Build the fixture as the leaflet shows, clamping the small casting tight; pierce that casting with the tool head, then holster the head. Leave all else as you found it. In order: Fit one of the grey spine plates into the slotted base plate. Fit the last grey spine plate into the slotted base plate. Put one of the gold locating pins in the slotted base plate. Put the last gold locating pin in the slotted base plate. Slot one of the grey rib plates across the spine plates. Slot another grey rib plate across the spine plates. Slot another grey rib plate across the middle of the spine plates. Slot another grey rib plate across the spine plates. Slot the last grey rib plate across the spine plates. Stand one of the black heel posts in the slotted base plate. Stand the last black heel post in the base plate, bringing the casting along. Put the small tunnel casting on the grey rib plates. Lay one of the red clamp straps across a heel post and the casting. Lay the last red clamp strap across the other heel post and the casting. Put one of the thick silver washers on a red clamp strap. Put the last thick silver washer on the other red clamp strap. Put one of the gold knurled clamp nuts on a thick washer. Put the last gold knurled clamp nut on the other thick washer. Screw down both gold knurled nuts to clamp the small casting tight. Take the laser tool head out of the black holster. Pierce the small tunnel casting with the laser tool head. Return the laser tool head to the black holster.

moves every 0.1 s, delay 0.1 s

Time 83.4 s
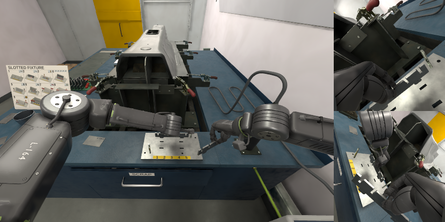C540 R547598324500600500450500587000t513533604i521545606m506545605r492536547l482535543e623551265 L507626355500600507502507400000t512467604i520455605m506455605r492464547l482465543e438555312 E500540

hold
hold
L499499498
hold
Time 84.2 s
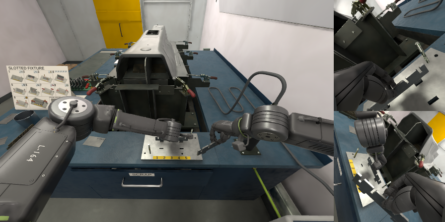C540 R547598324500600500450500587000t513533604i521545606m506545605r492536547l482535543e623552265 L507629354500600507502507400000t512467604i520455605m506455605r492464547l482465543e439557312 E500540

hold
L498498499
hold
hold
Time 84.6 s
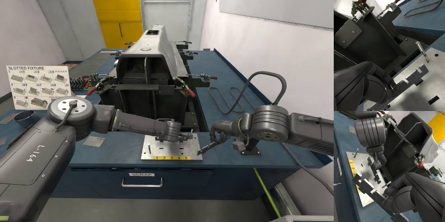C540 R547598324500600500450500587000t513533605i521545606m506545605r492536547l482535543e623552265 L506629354500600507502507400000t512467604i520455605m506455605r492464547l482465543e438557312 E500540

L499499499
hold
L499500499
L499502499501501499500
L499504500
L499505499t501486495i499505498m498509496
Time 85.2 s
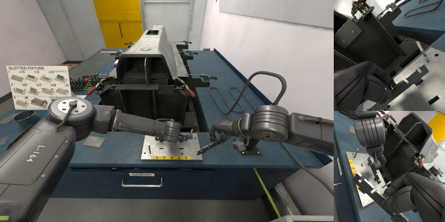C540 R547598324500600500450500587000t513533605i521545606m506545605r492536547l482535543e623552265 L506630355501600507501507400000t512467604i520455605m506455605r492464547l482465543e438558312 E500540

L499506500501500500500
L499506499
L499506499m500507496
L499505499
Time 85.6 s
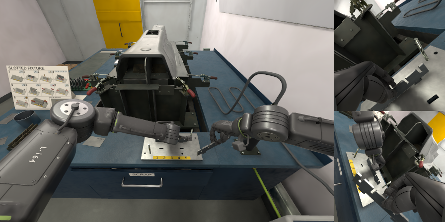C540 R547598324500600500450500587000t513533605i521545606m506545605r492536547l482535543e623552265 L506633355501600508501508400000t512467604i520455605m505455606r492464547l482465543e438560312 E500540

L499504499
hold
hold
hold
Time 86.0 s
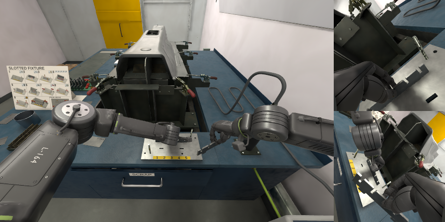C540 R547598324500600500450500587000t513533605i521545606m506545605r492536547l482535543e623552265 L506633355501600508501508400000t512467604i520455605m506455605r492464547l482465543e439560312 E500540

L499499499
Rt502515494i497492497
hold
hold
L499499499
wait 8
Lt500492497i499503499m499505498
Lt500499500i500501500m500501500
Lt500501500i500499500m500499500
Lt500501500i500498500m500498500
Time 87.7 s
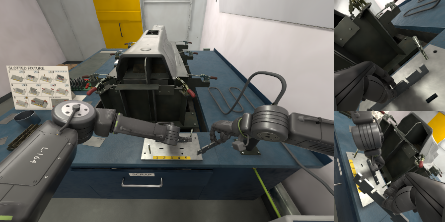C540 R547598324500600500450500587000t513533604i520545606m506545605r492536547l482535543e623552265 L506633355501600508501508400001t513468605i521454605m506454606r492464547l482465543e438560312 E500540

Lt500502500i500498500
Lt500502500i500497500m500497500
Lt500505500i500495500m500495500r500500501l500501501
Lr500502505l500502504
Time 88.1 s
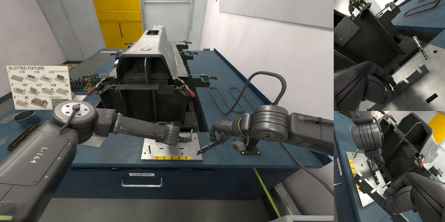C540 R547598324500600500450500587000t513533604i520545606m506545605r492536547l482535543e623552265 L506633355501600508501508400007t512471605i520451605m505451606r492464547l482465543e438560312 E500540

Lt500503500r500501504l500501503
Lt500501500r500502505l501501504
Lr500501504l501501503
hold
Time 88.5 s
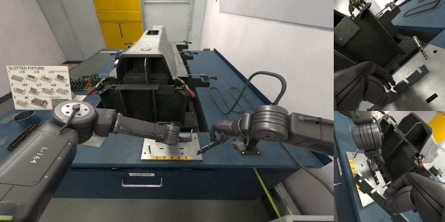C540 R547598324500600500450500587000t513533604i520545606m506545605r492536547l482535543e623552265 L506633355501600508501508400013t512474605i520448605m505448606r492466553l482467548e438560312 E500540

hold
L499487499r500500501l500500501
L499474499r500500501l500500501
L499458499
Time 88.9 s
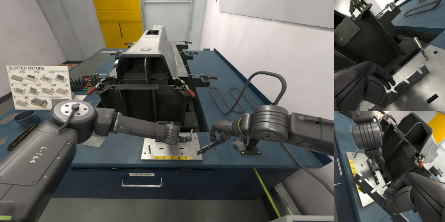C540 R547598324500600500450500587000t513533604i520545606m506545605r492536547l482535543e623552265 L506630355501600508501508400013t512474605i520448605m505448606r492466555l482467549e438558312 E500540

R497499499 L498450498e492471499
R489500504501504500500t501515494 L489450493499503500500e482468496
R478502510501508500500 L477455487499507500500e468467491
R463505517502514499500 L462467479498511501500
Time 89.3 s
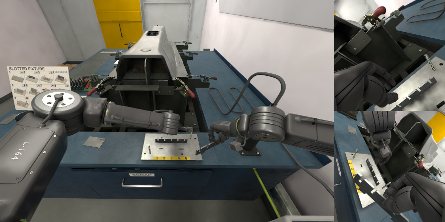C540 R544599326499600501454499589000t513533604i520545606m506545605r492536547l482535543e621552269 L503614353501600508498508400013t512474605i520448605m505448606r492466555l482467550e431548311 E500540

R451505522502518499500 L452476473498514501500
R444506526503520499500e448497566 L446483470497515501500
R441507527503521500500e438490564 L444486468497516501500
R441508527503521500500e430480558 L444487467497516501500
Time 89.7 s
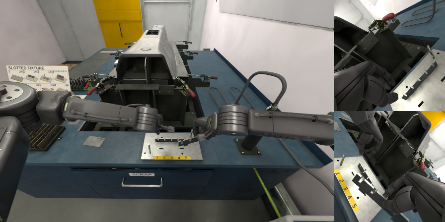C540 R527601334501600502474498597000t513533604i520545606m506545605r492536547l482535543e606550290 L487606344501600506481506402013t512474605i520448605m505448606r492466555l482467550e411542302 E500540

R443508526503521499500e424472550 L444487467497517501500
R450514522503519499500e428472538 L444487467497517501500
R460521518503515499500e436479527 L445487468497516501500
R475530511503510500500e451487517 L448487469497515501500
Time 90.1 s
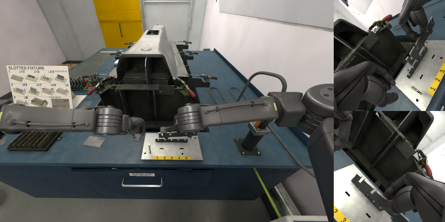C540 R510607343503600504496496600000t513533604i520545606m506545605r492536547l482535543e582542305 L468602333501600503463503407013t512474605i520448605m505448606r492466555l482467550e390541284 E500540

R489535506e464495511 L453488471497514501500
R498539502e477506508 L467491479497511501500
R501539500e487514506 L481495487
R502539500 L492498494
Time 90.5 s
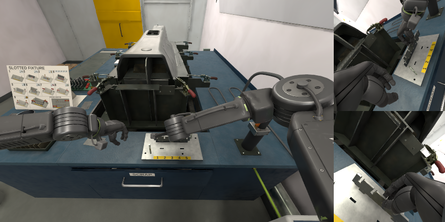C540 R507620345503600505501495600000t513533604i520545606m506545605r492536547l482535543e573543308 L455599326500600501451501413013t512474605i520448605m505448606r492466555l482467550e379543268 E500540

R502536499 L497500497499501500500
R501524499
hold
hold
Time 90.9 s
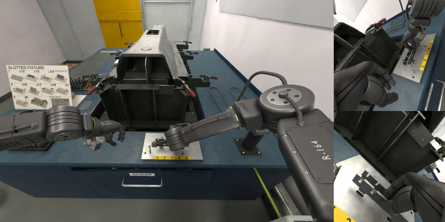C540 R507629345503600505500495600000t513533604i520545606m506545605r492536547l482535543e571548309 L454599325500600500450500414013t512474605i520448605m505448606r492466555l482467550e378544266 E500540

hold
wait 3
R502499499 L502499499
L503499499
hold
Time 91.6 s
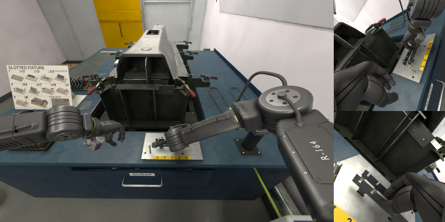C540 R507629345503600506500494600000t513533604i520545606m506545605r492536547l482535543e571549309 L454599325500600500450500414013t512474605i520448605m505448606r492466555l482467550e378544266 E500540

hold
hold
R501498499
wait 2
R501500499
R501501499500499500500
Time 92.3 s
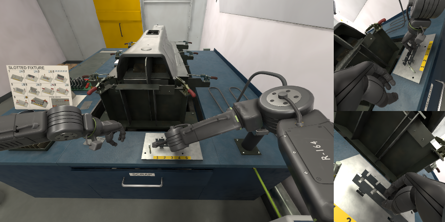C540 R507629345503600506500494600000t513533604i520545606m506545605r492536547l482535543e571549309 L454599325500600500450500414013t512474605i520448605m505448606r492466555l482467550e378543267 E500540

R501503499499499501500
R502503499499499501500
R502504499
R501504499
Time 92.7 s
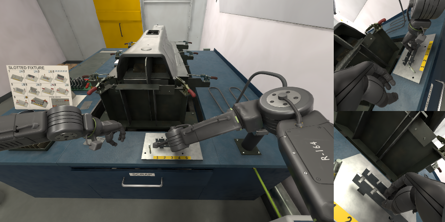C540 R507631345502600504499496600000t513533604i520545606m506545605r492536547l482535543e572550309 L454599325500600500450500414013t512474605i520448605m505448606r492466555l482467550e378543267 E500540

R501504499
R500504499
R501505499
R501505499
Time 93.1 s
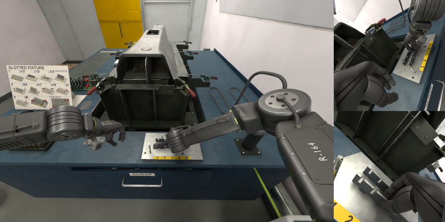C540 R507633345502600504499496600000t513533604i520545606m506545605r492536547l482535543e572551309 L454599325500600500450500414013t512474605i520448605m505448606r492466555l482467550e378543267 E500540

hold
hold
hold
R501500499t501508497i499496498m499496498
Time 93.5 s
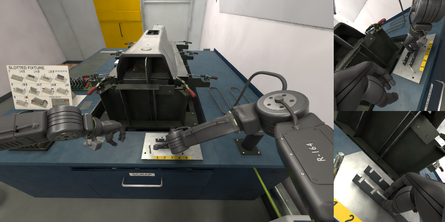C540 R507633345502600505499495600000t512533605i520546606m506545606r492536547l482535543e572552309 L454599325500600500450500414013t512474605i520448605m505448606r492466555l482467550e378543267 E500540

Rt500499500i500499500m500499500
Ri500501500m500501500
Rt500499500i500502500m500502500
Rt500498500i500502500m500502500
Rt500497500i500503500m500503500
Rt500494500i500506500m500506500r500500502l500500502
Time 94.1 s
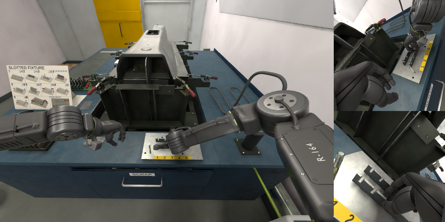C540 R507634345502600504499496600005t512530605i520548606m506548606r492536547l482535543e572552309 L454599325500600500450500414013t512474605i520448605m505448606r492466555l482467550e378544267 E500540

Rt500496500i500504500r500499503l500499502
Rm500503500r500499506l500498505
Rr500499505l500499503
hold
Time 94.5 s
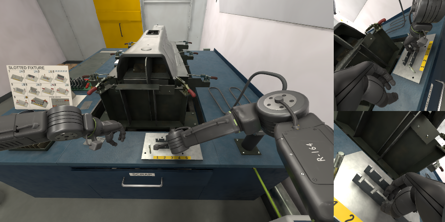C540 R507634345502600504499496600013t512526605i520552606m506553606r492534552l482533547e572552309 L454599325500600500450500414013t512474605i520448605m505448606r492466555l482467550e378543267 E500540

Rl501500501
Rr500499502l501500503
Rr500500502l501499502
Rl500500502
hold
R500497499t500498500i500502500m499502500 Lt500502500i499497500m500498499
R500486499t500495500i500506500m499505500e501488499 L501498499t500505500i499494500m500494499
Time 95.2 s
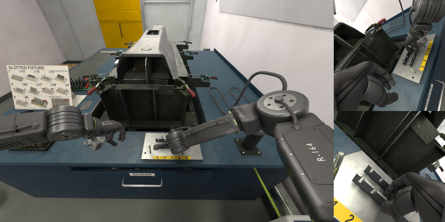C540 R507634345502600504499496600013t512526605i520552606m506553606r492534555l482533550e572552309 L454599325500600500450500414013t512474605i520448605m505448606r492466555l482467550e378543267 E500540

R501473499e502480498 L501497499m500495500
R501459499e505472496 Li500497500
R502450498500499500500e510467493
R509448495500496500500e520465488 L501499499
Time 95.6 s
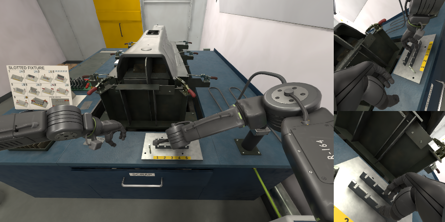C540 R507622345502600505499495600023t512522605i520558606m505557606r492534555l482533550e573544308 L454599325500600500450500414023t512478605i520442605m505443605r492466555l482467550e378543267 E500540

R519451490499493500500
R534462483498488500500
R546472477498484500500
R553479474498481500500e565488458
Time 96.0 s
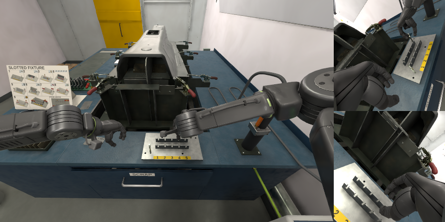C540 R517608340501600504487496599024t512521605i520558606m505558606r492534555l482533550e588534300 L454598325501600500450500414023t512478605i520442605m505443605r492466555l482467550e379543267 E500540

R556482472498480500500e566491449
R555483472497479500500e567501442
R554483472497479500500e565518437 L500499499
R550484474497481500500e558528437
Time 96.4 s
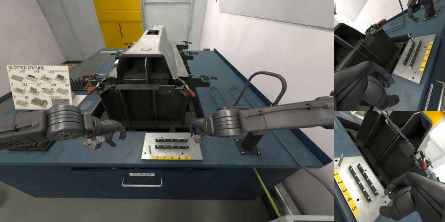C540 R535602331500600502464498593024t512521605i520558606m505558606r492534555l482533550e610534282 L454598325501600500450500414023t512478605i520442605m505443605r492466555l482467550e378543267 E500540

R544487477498484500500e544526443
R529492484499489500500e526515461
R514496492
hold
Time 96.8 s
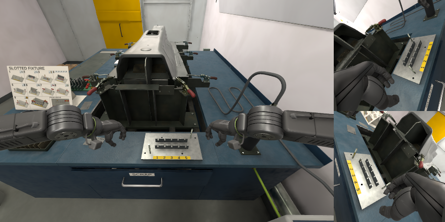C540 R546598325500600501450499587024t512521605i520558606m505558606r492534555l482533550e621541267 L454598326500600500450500414023t512478605i520442605m505443605r492466555l482467550e378543267 E500540

hold
hold
hold
hold
hold
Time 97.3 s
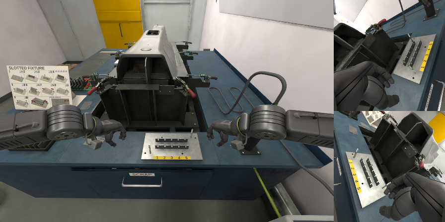C540 R546598325500600500450500587024t512521605i520558606m505558606r492534555l482533550e622541266 L454598326500600500450500414023t512478605i520442605m505443605r492466555l482467550e378543267 E500540

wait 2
B500501500
B499504499
B497509498
R498499498 B495514497
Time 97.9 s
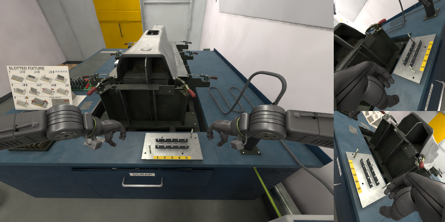C540 R546599325500600500450500587024t512521605i520558606m505558606r492534555l482533550e621541266 L454598325500600500450500414023t512478605i520442605m505443605r492466555l482467550e377543267 E500540

R497499498500500500500 B494519496
R498499498 B492523495
B491528495
B489532494
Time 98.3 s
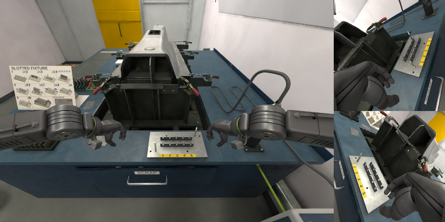C540 R546598325500600500450500587024t512521605i520558606m505558606r492534555l482533550e621541266 L454598325500600500450500414023t512478605i520442605m505443605r492466555l482467550e378543267 E500540

B488536492
B487540491
B486544491
B484548490
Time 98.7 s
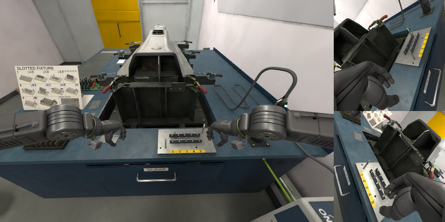C540 R546598325500600500450500587024t512521605i520558606m505558606r492534555l482533550e621541266 L454598326500600500450500414023t512478605i520442605m505443605r492466555l482467550e378543267 E500540

B483552489
B482555489
B482558489
B481560488
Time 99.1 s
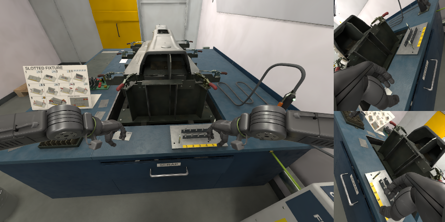C540 R546598325500600500450500587024t512521605i520558606m505558606r492534555l482533550e621541266 L454598326500600500450500414023t512478605i520442605m505443605r492466555l482467550e378543267 E500540

B480563487
B479565486
B478567486
B478569486
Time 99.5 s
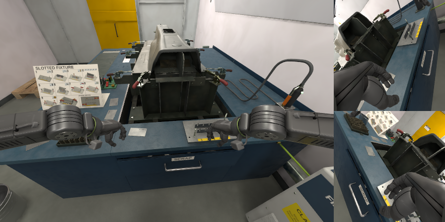C540 R546598325500600500450500587024t512521605i520558606m505558606r492534555l482533550e621541266 L454598326500600500450500414023t512478605i520442605m505443605r492466555l482467550e378543267 E500540

B478570485
B477571485
B477572485
B477572485
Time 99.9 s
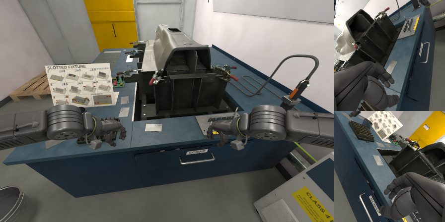C540 R546598325500600500450500587024t512521605i520558606m505558606r492534555l482533550e621541266 L454598326500600500450500414023t512478605i520442605m505443605r492466555l482467550e378543267 E500540

B477572485
B477572486
B477571486
B478570485
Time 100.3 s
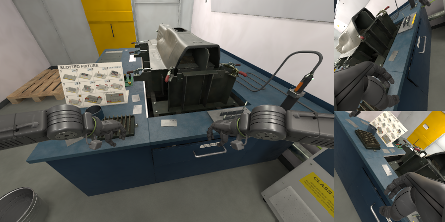C540 R546598325500600500450500587024t512521605i520558606m505558606r492534555l482533550e622541266 L454598326500600500450500414023t512478605i520442605m505443605r492466555l482467550e378543267 E500540

B478569485
B478567486
B479565487
B480563487
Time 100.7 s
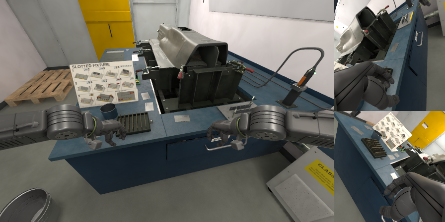C540 R546598325500600500450500587024t512521605i520558606m505558606r492534555l482533550e622541266 L454598326500600500450500414023t512478605i520442605m505443605r492466555l482467550e378543267 E500540

B481561487
B481558488
B482555489
B483551490
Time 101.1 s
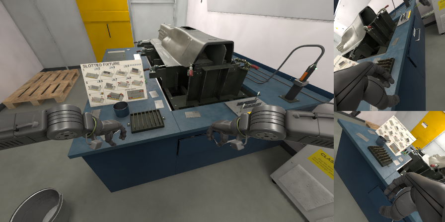C540 R546598325500600500450500587024t512521605i520558606m505558606r492534555l482533550e622541266 L454598326500600500450500414023t512478605i520442605m505443605r492466555l482467550e379543267 E500540

B485548490
B486544491
B487540491
B488536492
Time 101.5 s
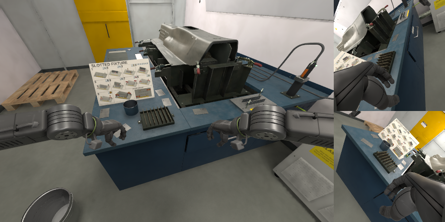C540 R547598325500600500450500587024t512521605i520558606m505558606r492534555l482533550e622541266 L454598326500600500450500414023t512478605i520442605m505443605r492466555l482467550e379543267 E500540

B489533493
B490528495
B492523496
B494519496
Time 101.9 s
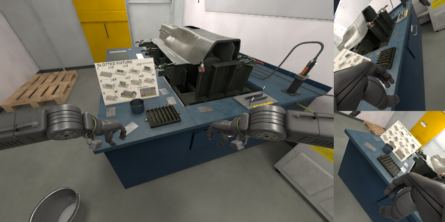C540 R547598325500600500450500587024t512521605i520558606m505558606r492534555l482533550e622541266 L454598326501600500450500414023t512478605i520442605m505443605r492466555l482467550e379543267 E500540

B496514497
B497509498
hold
B499503499
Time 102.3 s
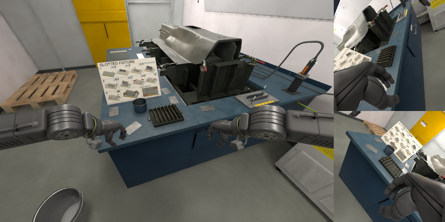C540 R547598325500600500450500587024t512521605i520558606m505558606r492534555l482533550e622541266 L454598326500600500450500414023t512478605i520442605m505443605r492466555l482467550e379543267 E500540

B498505499
B497510498
B495515497
B493520496
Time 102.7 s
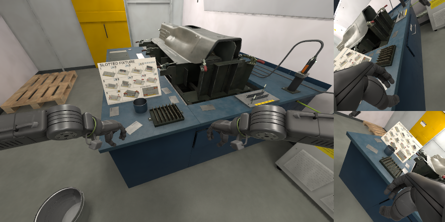C540 R546599325500600500450500587024t512521605i520558606m505558606r492534555l482533550e622541266 L454598325500600500450500414023t512478605i520442605m505443605r492466555l482467550e378543267 E500540

B492524495
B491529494
B489533493
B487537492
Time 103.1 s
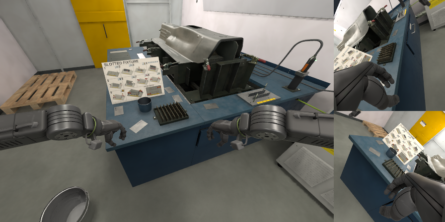C540 R546599325500600500450500587024t512521605i520558606m505558606r492534555l482533550e621541266 L454598325500600500450500414023t512478605i520442605m505443605r492466555l482467550e378543267 E500540

B486541491
B485546491
B484549490
B483553489
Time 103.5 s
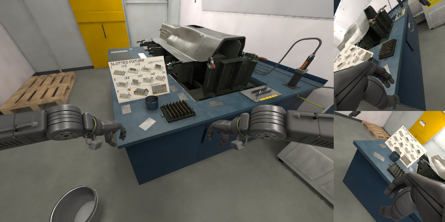C540 R546598325500600500450500587024t512521605i520558606m505558606r492534555l482533550e621541266 L454598326500600500450500414023t512478605i520442605m505443605r492466555l482467550e378543267 E500540

B482556488
B481559488
B480561488
B479564487
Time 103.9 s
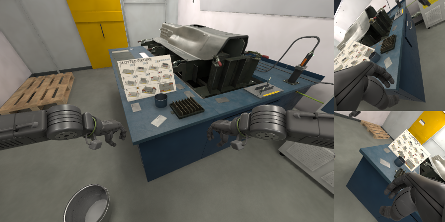C540 R546598325500600500450500587024t512521605i520558606m505558606r492534555l482533550e621541266 L454598326500600500450500414023t512478605i520442605m505443605r492466555l482467550e378543267 E500540

R499499499 B479566486
B478568486
B478569486
B477570485
